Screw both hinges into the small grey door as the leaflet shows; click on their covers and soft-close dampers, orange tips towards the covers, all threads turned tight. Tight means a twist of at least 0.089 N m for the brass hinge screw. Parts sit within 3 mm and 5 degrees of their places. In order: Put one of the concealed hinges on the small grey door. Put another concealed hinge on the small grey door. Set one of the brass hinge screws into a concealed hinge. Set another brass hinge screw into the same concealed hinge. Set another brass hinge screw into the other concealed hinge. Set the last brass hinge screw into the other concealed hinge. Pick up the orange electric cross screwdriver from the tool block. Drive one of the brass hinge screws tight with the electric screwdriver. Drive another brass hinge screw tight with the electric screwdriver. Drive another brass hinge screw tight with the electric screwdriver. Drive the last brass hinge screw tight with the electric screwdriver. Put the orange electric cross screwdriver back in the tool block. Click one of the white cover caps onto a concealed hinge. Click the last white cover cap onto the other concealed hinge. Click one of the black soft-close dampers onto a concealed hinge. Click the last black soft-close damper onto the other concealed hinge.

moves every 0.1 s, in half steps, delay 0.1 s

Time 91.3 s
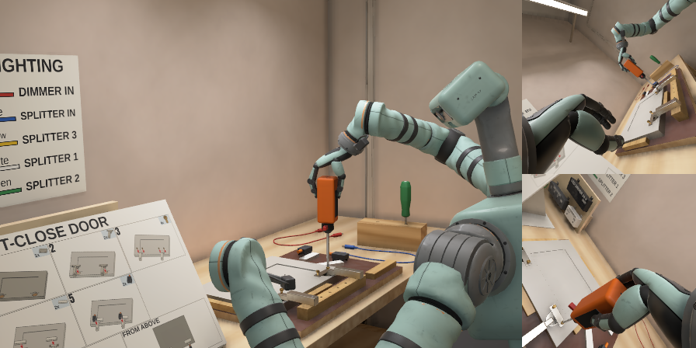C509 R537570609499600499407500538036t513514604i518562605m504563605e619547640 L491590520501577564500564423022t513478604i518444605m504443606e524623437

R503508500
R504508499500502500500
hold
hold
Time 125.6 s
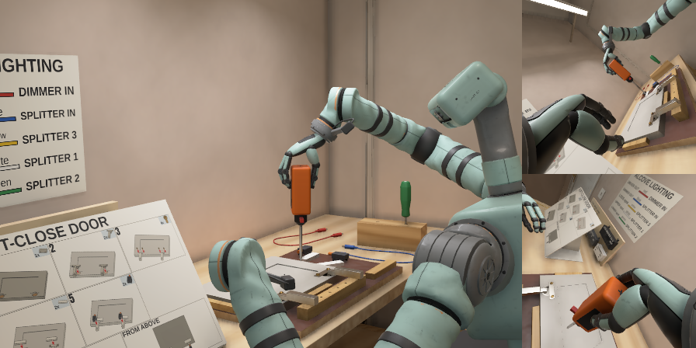C509 R521561594497600491400497502036t513514605i519562605m503563605e602545633 L491590520501576564500564424022t513478604i518444605m504443606e524623437

R568494611500518500500
R568494611499518498500
R568494611500516497500
R568494611502518499500
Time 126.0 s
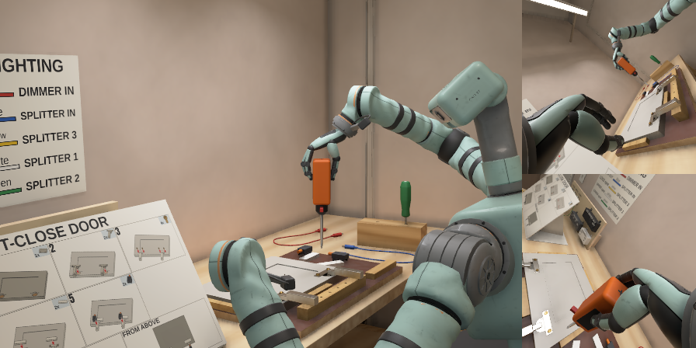C509 R537561621496600491401498516036t513514605i519562605m503563605e627548642 L491590520501577564500564423022t513478604i518444605m504443606e524623437

R567494609502518499500
R567494609500518497500
R567494609500518497500
R567492609502518499500
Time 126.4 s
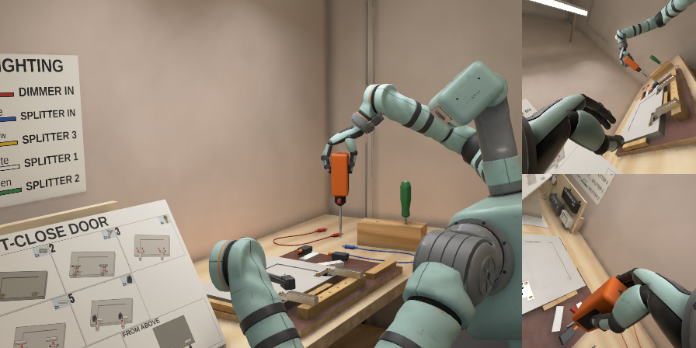C509 R552560646496600492405498530036t513514605i519562605m503563605e642550643 L491590520501577564500564423022t513478604i518444605m504443606e524623437

R567492609502518499500
R567494609502518499500
R567494607500518500500
R566494605502518499500t505536487
